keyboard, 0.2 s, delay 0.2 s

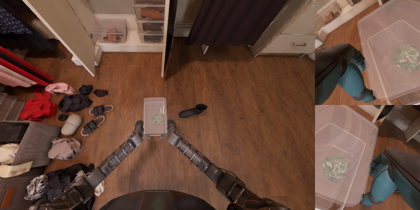R 95 922 157, -5 100 0, 7 0 100, 53, tips 12 14 124, 20 82 125, 4 82 125, -13 83 122. L -129 921 149, 6 100 0, 13 -1 -99, 55, tips 12 -12 124, 20 -82 125, 4 -82 125, -12 -82 122. Base. Head 0 69. Camera 1150, 0 93 36, 100 0 0

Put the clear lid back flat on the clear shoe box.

R> f23 L> f23 s1 x1
